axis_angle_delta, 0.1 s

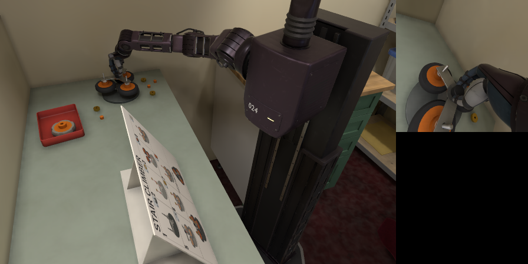R 210 -739 105, 0 0 -100, 13 -99 0, 20, tips 13 22 104, 20 55 105, 6 55 105, -8 35 47, -18 35 43. Base. Camera 629 372 746, -47 -60 -65, -80 61 2

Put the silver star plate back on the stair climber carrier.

position: -0.1 0.1 -0.1; gripper: 0.7; thumb: -0.1 0.0 0.0; index: 0.0 -0.1 0.0; middle: 0.0 -0.1 0.0; ring: 0.0 0.0 0.0; little: 0.1 -0.1 0.1
base: 0.0 0.0 0.0
